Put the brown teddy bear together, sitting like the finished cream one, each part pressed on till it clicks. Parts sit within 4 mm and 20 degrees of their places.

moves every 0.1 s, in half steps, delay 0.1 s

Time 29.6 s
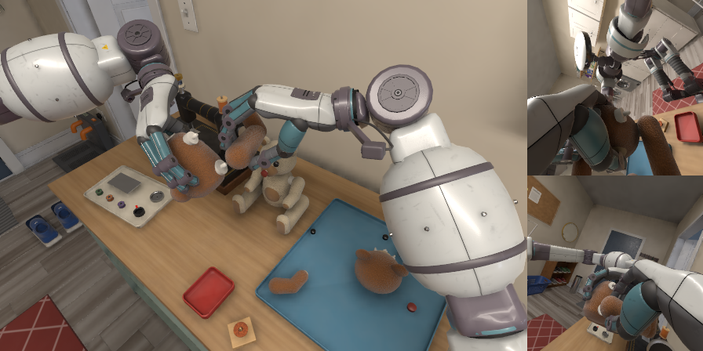C543 R487582355437577506429439535036t522530653i531586654m507586654e564619256 L462594358555579472512526596081t516491653i531390655m506389654e341570352

hold
R498500501
hold
R496500500498500496500
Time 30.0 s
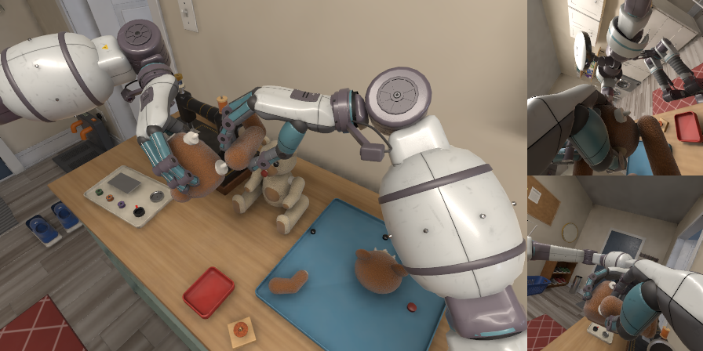C543 R487583355437577506429439535036t522530653i531586654m507586654e564619255 L462594358555579472512526596081t516491653i531390655m506389654e341570352

R491502500495496485500
R486504502496494480500
R484506503496496486500
R488508503
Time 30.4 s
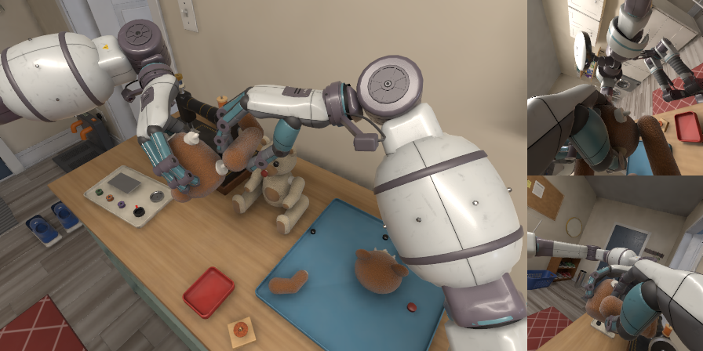C543 R485583355443582503423446534036t522530653i531586654m507586654e563615258 L463594358555579472512526596081t516491653i531390655m506389654e341570352

R490510502
R487510501
R484512503
R482512504
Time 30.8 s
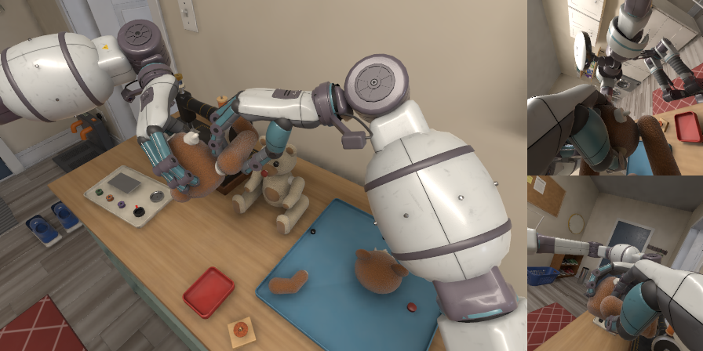C543 R483586355445584502422448534036t522530653i531586654m507586654e562615259 L462594358555579472512526596081t516491653i531390655m506389654e341570352

R479512503
R477514502
R475518502
R472520501t505546482m500486495 Lt504449489i497535496
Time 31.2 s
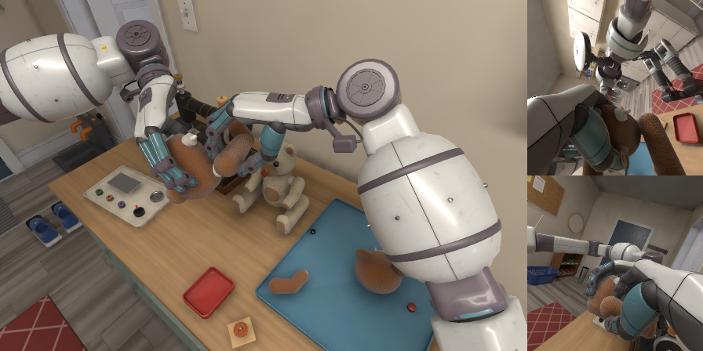C543 R481587356445584502422448535036t522529653i530585654m507585654e562616259 L461595358554579472512526596081t521492653i533389655m507390654e341570352

R470520502e495510502
R476514500e496506502
R494500496e500500500 Lt499449489m499516497
R506490493e505496496
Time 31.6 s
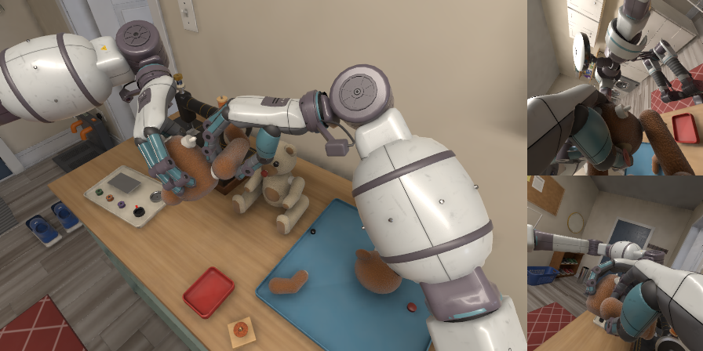C543 R479589356445584502422448535036t520526653i530582653m506583653e561616260 L461595358554579472512526596081t527491654i534389655m507391655e341570352

R513486494
R513486494
R511488495
R510490498 Lt506450489m501518497
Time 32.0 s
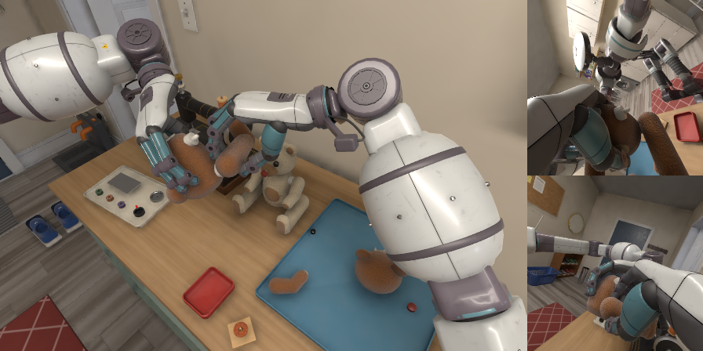C543 R482586355445584501422448535036t521528653i530584654m506584654e562614259 L462594358555579472512526596081t521491653i532389655m505390654e341569352

Ri499472489
hold
Lt509450490m501518498
hold
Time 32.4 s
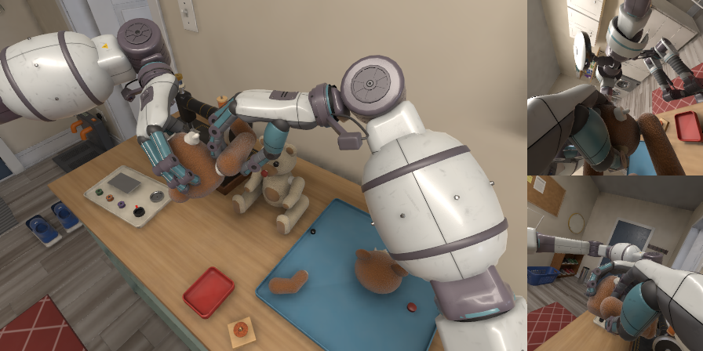C543 R482586355445584501422448534036t521529653i530585654m506585654e562614259 L463594358555579472512526596081t520491653i532389655m505390654e341569352

Lt506469497i498522499m501511499
Lt500495500i500504500m500502500
Lt499500500i500499500m500499500
Lt500500499
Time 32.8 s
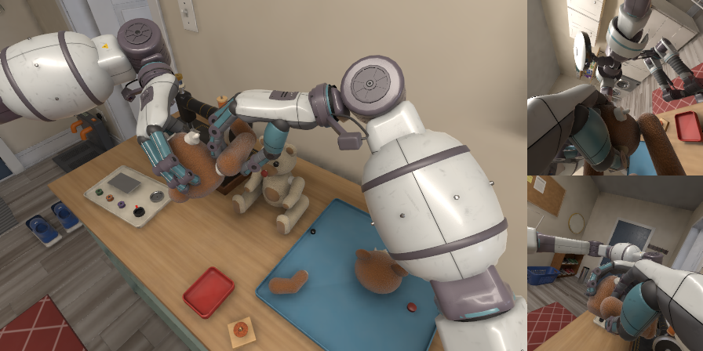C543 R482586355445584501422448534036t521529653i530585654m506585654e562614259 L463594358555579472512526596082t520492653i532389655m505389654e341569352

Lt501500500i500499500m500499500
Lt502500500i500499500
L496496502t502503500i500496500m501496500
Rt505546482m500486494 L489482505500502500500t503504500i499495500m501495500
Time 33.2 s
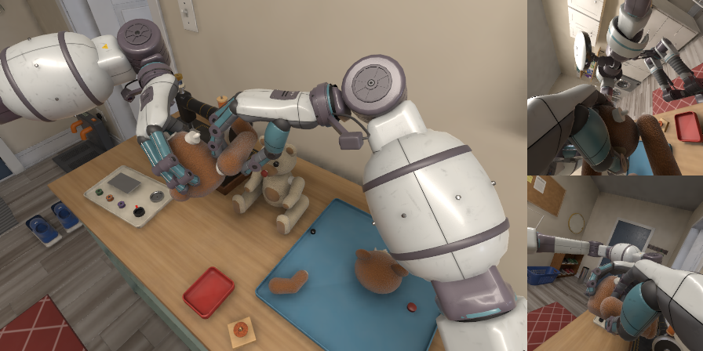C543 R483585355445584502422448534036t521529653i530584654m506585654e562614259 L462594358555579472512526596088t519494653i532386655m504386654e341569352

L484468509502504499500t502507500i499494500m502492500
L481462511t501503500i498497500m501496500
L483466510502502499500t500497500i499504500m500504500
L489478505m500505500
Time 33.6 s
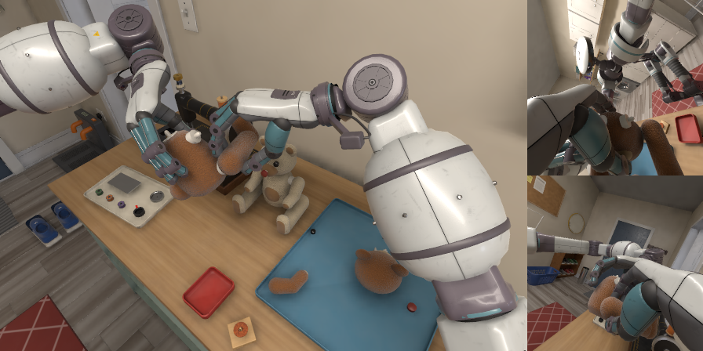C543 R483585355445584502422448534036t521528653i530584654m505585653e562614259 L458587360555579472514525596097t521499653i530381655m506381654e341568351

L496490502500502500500i500505500m500505500
Li500505500m500505500
Lt500495501i500503500m500502500
Lt500498500i500501500
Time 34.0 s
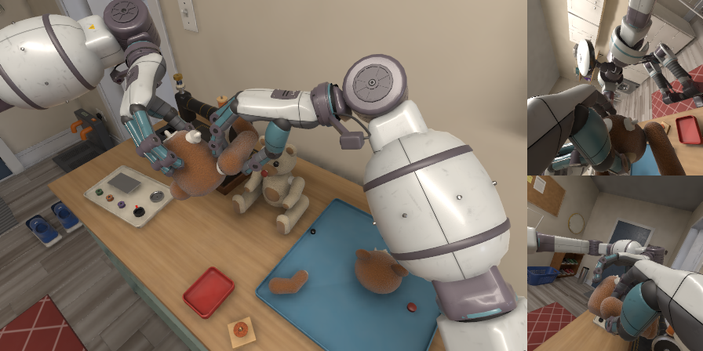C543 R483585355445584502422448534036t521528653i530584654m505585653e563614259 L458586360554579471515525596086t521494653i530388655m506388654e341567351

Lt500495500i500502500m500503500
Lt500496500i500505500m500505500
Lt500495500
Lt500495500i500505500m500505500
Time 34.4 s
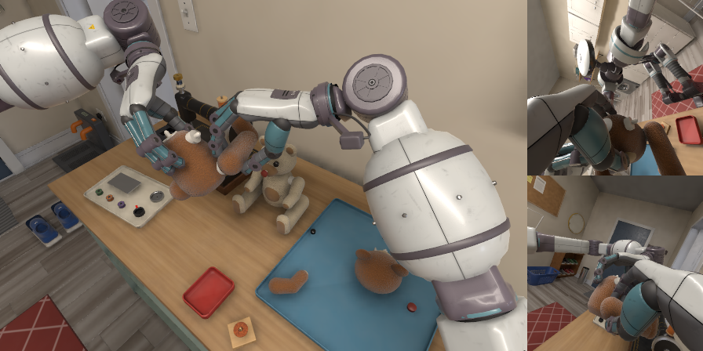C543 R483585355445584502422448534036t521528653i530584654m505585653e562614259 L458586360554579471515525596079t521490653i530391655m506391654e341567351

Lt500501500i500505500m500505500
Li500501500m500505500
Lm500505500
Rt504546483m501486495 Lt500494500i500503500m500501500
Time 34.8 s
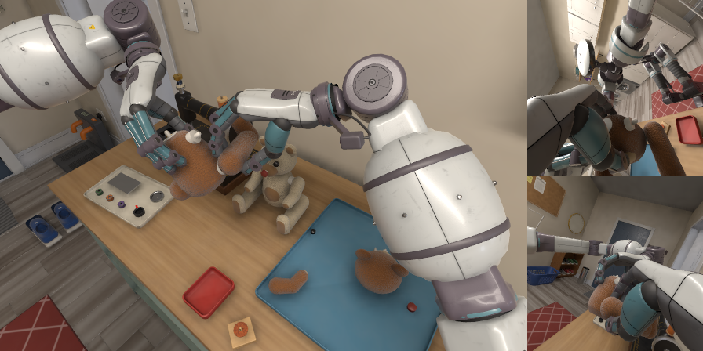C543 R483585355445584502422448534036t520528653i530584654m505585653e562614259 L458586360554579471515525596075t521491653i530394655m506396654e341567351

Lt501474498i499516499m500507499
Lt503456492i499528496m500513497
Lt504449488i499533494m500517496
Li500533494
Lt504449486i500536493m501520496
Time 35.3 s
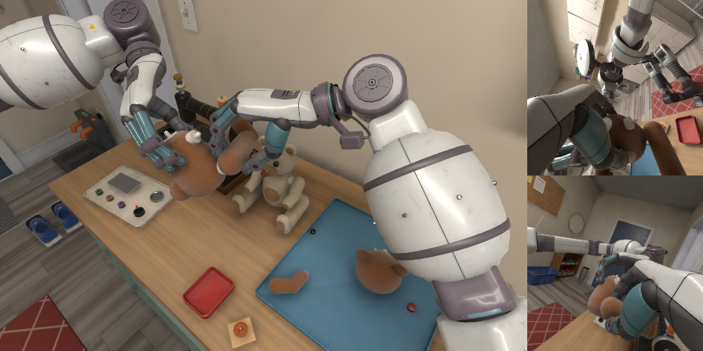C543 R483585355445584502422448534036t520528653i530584654m506585654e563614259 L458586360554579471514525596070t521487653i530396654m505397654e341567351

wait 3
Rt504540487i500476492m501488496
Rt501517496i500490497m500495498
Rt500499500i499500500m499500500
Ri499501500m500501500
hold
R500500500t500501500i500501500m500501500
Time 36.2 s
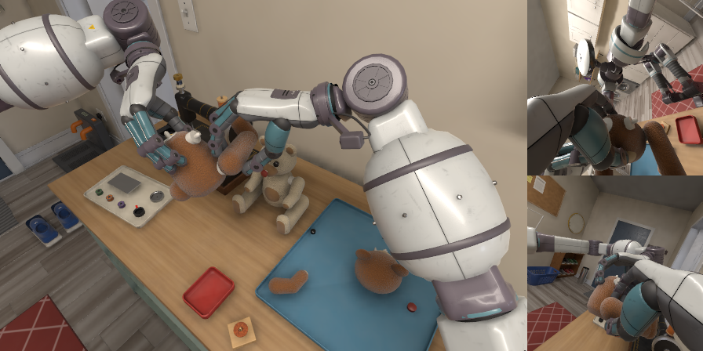C543 R483585355445584502422448534040t520525653i529586654m506586654e563614259 L458586360554579471514525596069t522486653i531396655m506397654e341567351

Rt500498500i500503500m500503500
R510484498t500494499i501508500m500508500
R524466496500498500500t501493499i501510500m500509500
R539458489504488498500t501496500i500506500m500505500 L500498500504502500500
R545462482507476497500t501500501 L499500498507502501500
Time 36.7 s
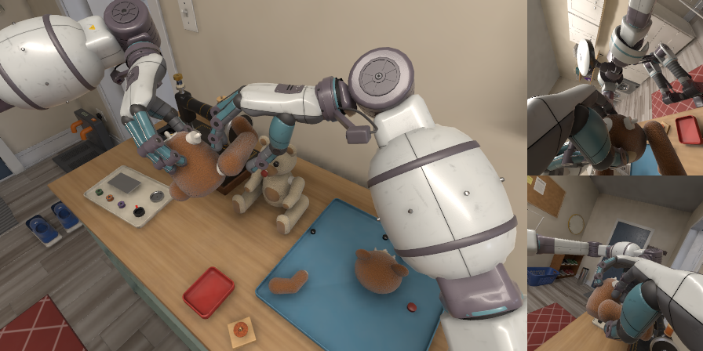C543 R486581354445583501421448533055t521520652i530595654m506594654e562611259 L458586360554579471515525596069t522486653i531396655m506397654e341567351

R538474483508466494500i500498501e483464525 L496506500513506501500e499502503
R528494483509458492500t500502500e473462534 L492516501522510499500
R517508484511452491500i500499500 L489524500526510499500
R512516484511452491500t500501500e465470535 L487530499526510499500
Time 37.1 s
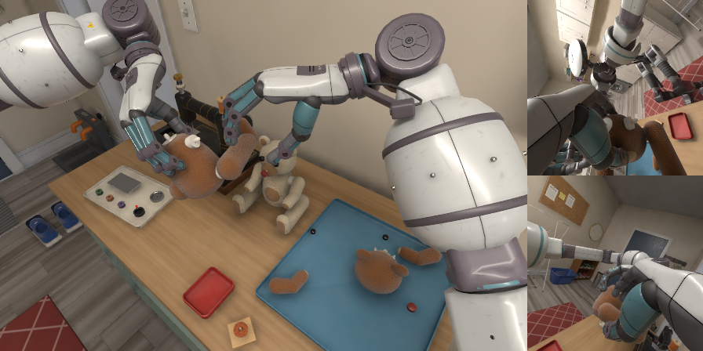C543 R493577351448585495415449512054t521521653i530594655m506595654e559606263 L457588360553582477519515597069t522486653i531396655m506397654e341567351

R512522484511452491500e474462525 L486534502529512501500
R512526484511452491500e477454523 L483538501529512501500
R508534483511452491500e478460520 L483542501529512501500
R506538484511452491500e480462515 L481542502529512501500
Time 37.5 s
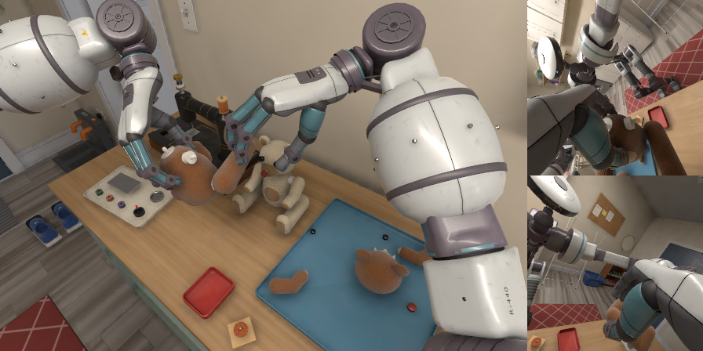C543 R497582347457589486415455473053t521521653i530594654m506595654e553597270 L454597361551585491528493596069t522486653i531396655m506397654e337568350

R504542485511456491500e493440505 L481540502527510501500
R502540486509460492500e504404489 L483536501522510501500
R504538485509464492500e504384483 L485534500522510501500
R504542485509464492500e491376484 L485534500522510501500
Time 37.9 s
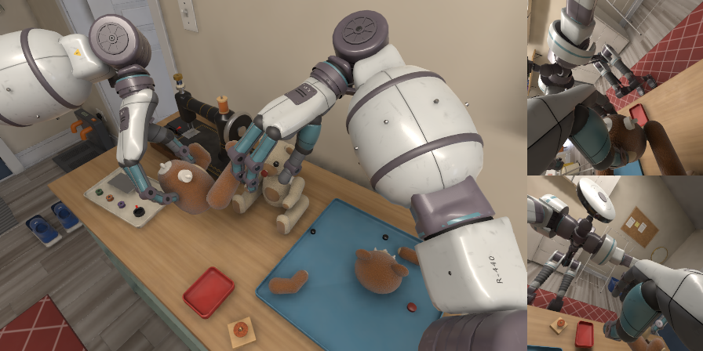C543 R497590344466592482424462447052t521521653i530594654m506595654e552586270 L450605362551586502534478591069t522486653i531396655m506397654e334570348

R502548486510464493500e474378492 L483536501522508501500
R503556488510462493500e459386496 L483540501524510500500
R504570485511460491500e454410505 L481546502528512499500
R504586483511456491500e463452510 L479550503530512500500
